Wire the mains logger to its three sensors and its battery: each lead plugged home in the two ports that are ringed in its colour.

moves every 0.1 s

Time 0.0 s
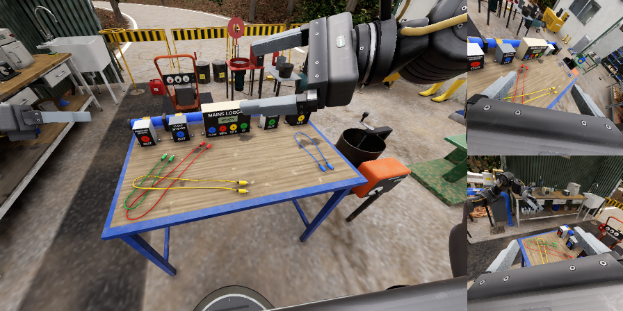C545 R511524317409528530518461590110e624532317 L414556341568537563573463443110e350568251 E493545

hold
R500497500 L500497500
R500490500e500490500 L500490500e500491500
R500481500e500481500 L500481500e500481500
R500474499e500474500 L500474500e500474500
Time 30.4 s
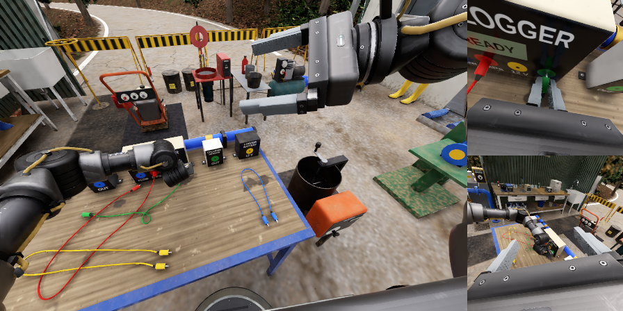C545 R511523317409528530518461590110e624532317 L446646374479571568595500530013e404575311 E493545

hold
hold
hold
hold
L499500501
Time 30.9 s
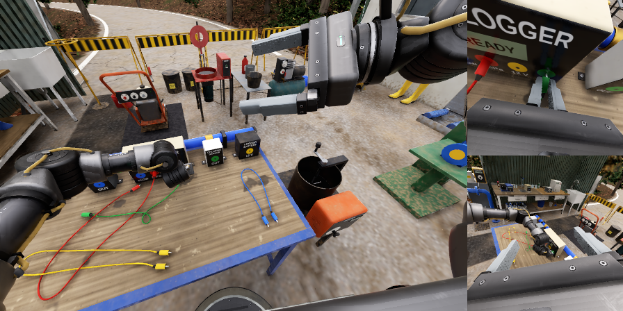C545 R511523317409528530518461590110e624532317 L446646374478570568595500530013e404575311 E493545

L499500502
hold
L499500503
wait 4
L498500503
hold
hold
L499499503
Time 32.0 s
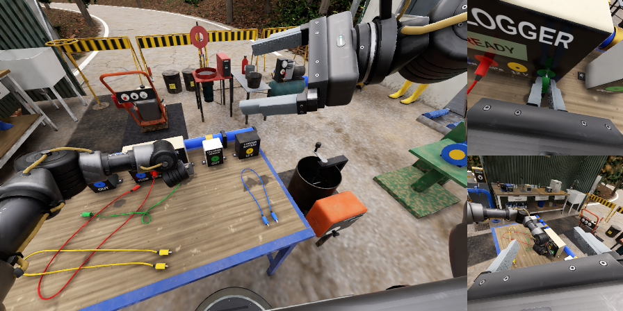C545 R511523317409528530518461590110e624532317 L446646375479570568595500530013e403575311 E493545

hold
hold
L500500503
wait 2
L500501503
L500502503
L499502503
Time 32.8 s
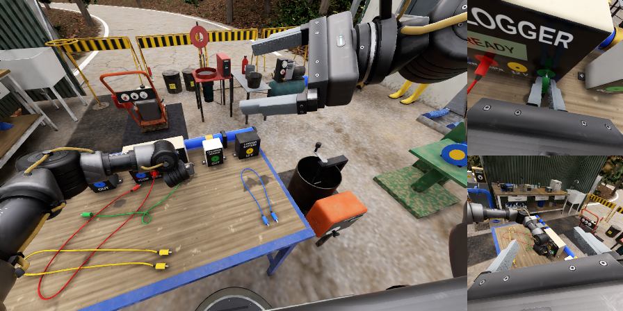C545 R511523317409528530518461590110e624532317 L446646375478570568595500530013e404575311 E493545

L498501503
L497501502
hold
L496500502
L496499502
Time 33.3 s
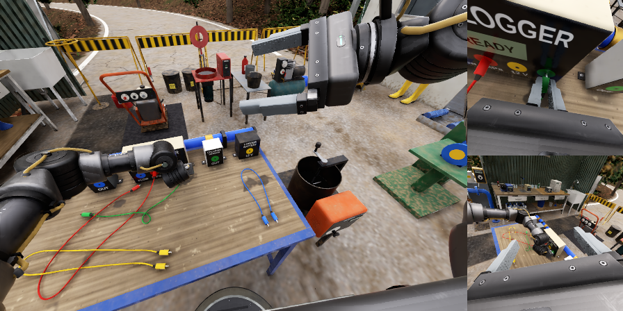C545 R511523317409528530518461590110e624532317 L446646374479570568595500530013e403575311 E493545

L496498502
L496498502
L497497503
L499498503
L500498504
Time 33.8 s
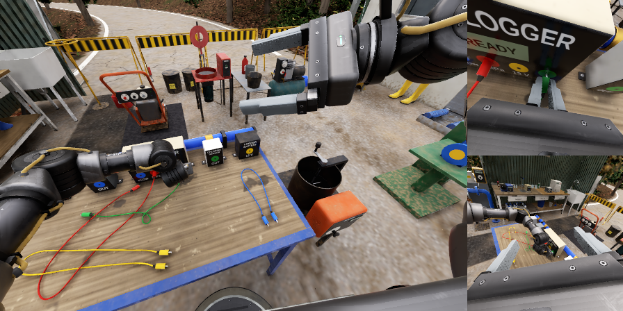C545 R511523317409528530518461590110e624532317 L446646374479570568595500530013e403575311 E493545

L501498504
L502498504
L503499504
L503500504
L503501504
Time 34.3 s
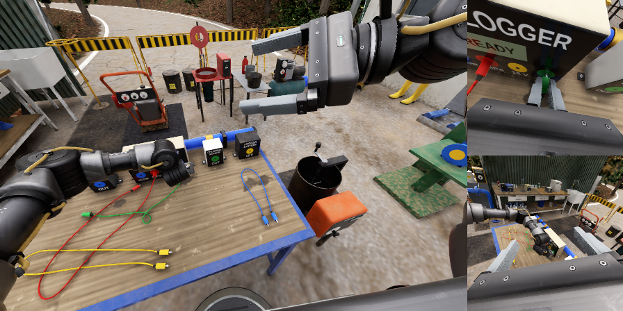C545 R511523317409528530518461590110e624532317 L447645375478570568595500530013e404575311 E493545

L502502504
L500502503
L499503503
L498503502
L497504502
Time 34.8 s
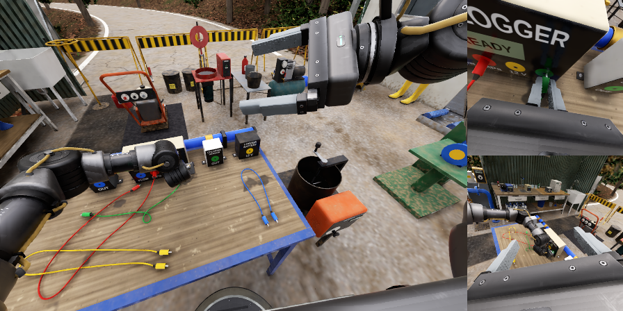C545 R511523317409528530518461590110e624532317 L447646375478570568595500530013e404575311 E493545

L496503502
L495503502
L495502502
L495502502
L495501502
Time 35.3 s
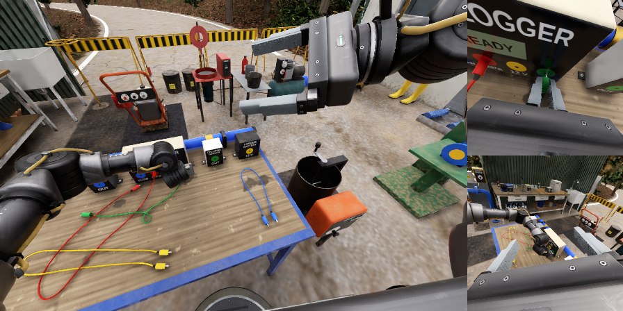C545 R511523317409528530518461590110e624532317 L446647375479570568596500530013e403575311 E493545

L495500502
L495500502
L495500502
L496499502
L496499502
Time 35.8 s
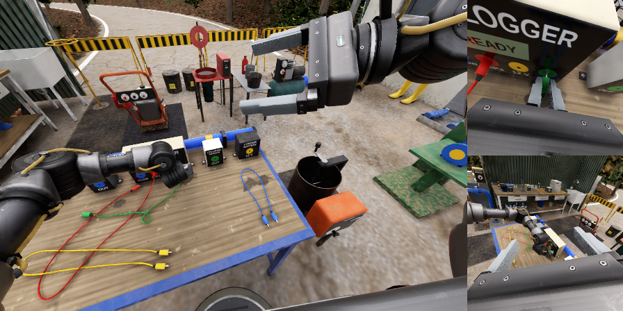C545 R511523317409528530518461590110e624532317 L445647374479570568596500530013e402575310 E493545

L497498502
L497498503
L498497503
L499497504
L500497504
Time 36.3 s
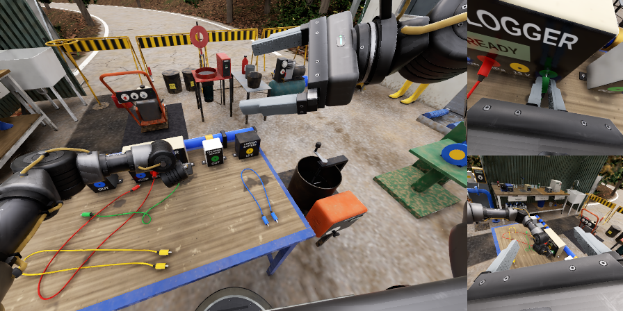C545 R511523317409528530518461590110e624532317 L445646374479570568595500530013e403575310 E493545

L500496504
L501496504
L501497504
L502498504
hold
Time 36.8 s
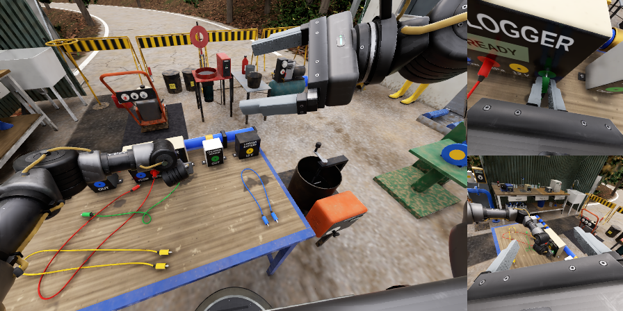C545 R511523317409528530518461590110e624532317 L446645374478570568595500530013e404575311 E493545

L502499504
hold
L502500504
L502501503
L502501504
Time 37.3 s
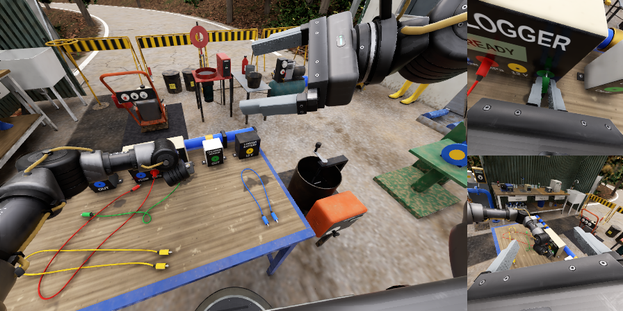C545 R511523317409528530518461590110e624532317 L447645375478570568595500530013e404575311 E493545

L502502503
hold
L500502503
L500502503
L499503503
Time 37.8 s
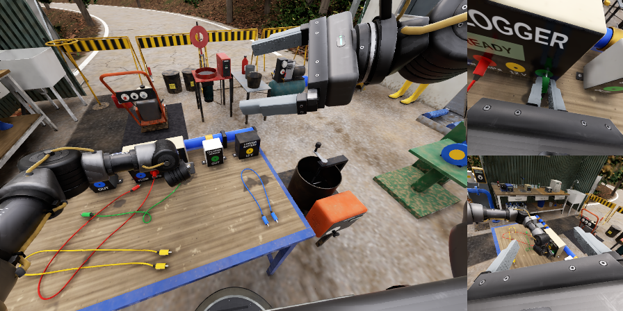C545 R511523317409528530518461590110e624532317 L447646375478570568595500530013e405575311 E493545

hold
L498503502
L497503502
L497504502
hold
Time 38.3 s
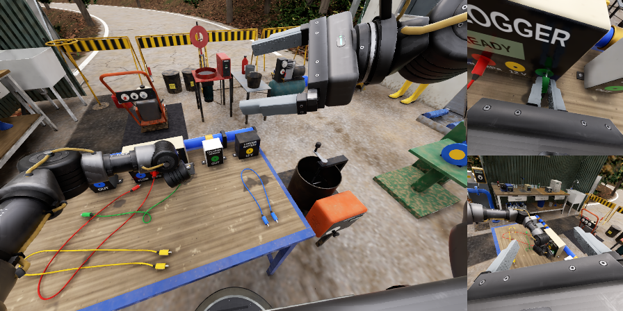C545 R511523317409528530518461590110e624532317 L447646375479570568595500530013e404575311 E493545

L497502503
L497502502
L496502502
L496503502
L496502502
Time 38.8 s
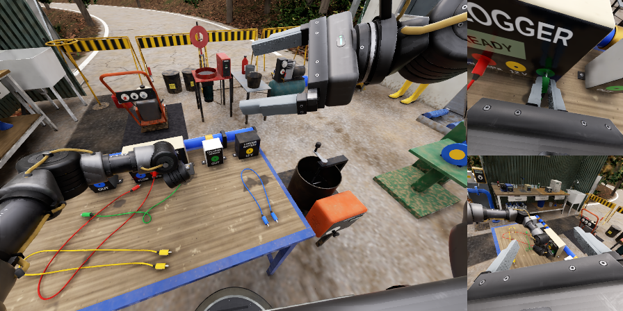C545 R511523317409528530518461590110e624532317 L446647375479570568595500530013e403576311 E493545

L496502502
L496501502
hold
L498500502
L499499503
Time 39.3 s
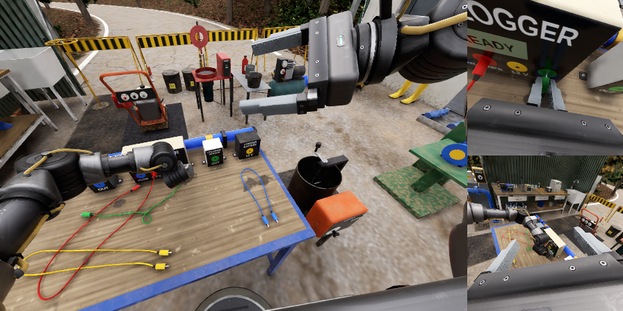C545 R511523317409528530518461590110e624532317 L446647375479570568595500530013e403576310 E493545

hold
L499499504
hold
L498499504
L498500505500500500500
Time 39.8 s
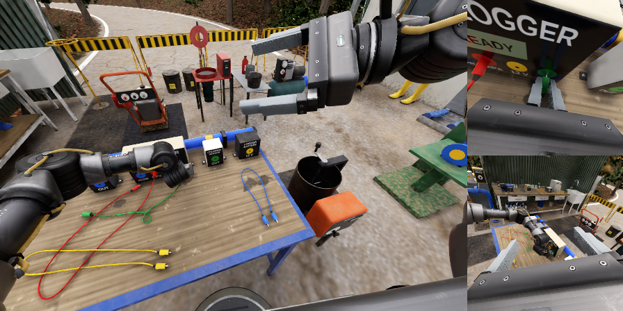C545 R511523317409528530518461590110e624532317 L446648375479570568595500530013e403576311 E493545

hold
L498500506499500499500
hold
L497500506
L497501506500499500500
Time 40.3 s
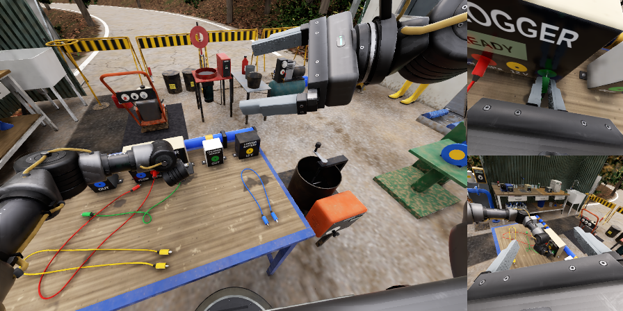C545 R511523317409528530518461590110e624532318 L446648375480572566596500530013e403575311 E493545

L498501505
L498501504
hold
L498501503
hold
hold
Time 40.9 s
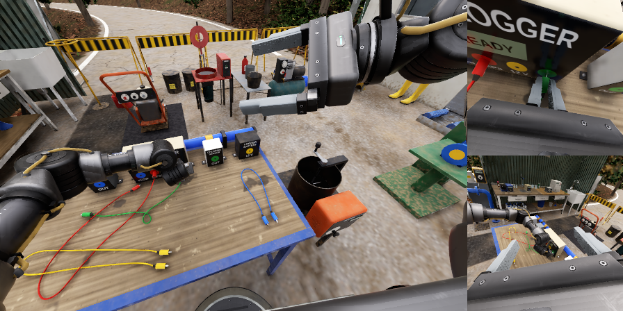C545 R511523317409528530518461590110e624532317 L446648375479572566595500530013e403575311 E493545

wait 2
L499501503
hold
L498501502
hold
L498501503
L498500503
hold
L499500503
hold
L500500503
L500501503
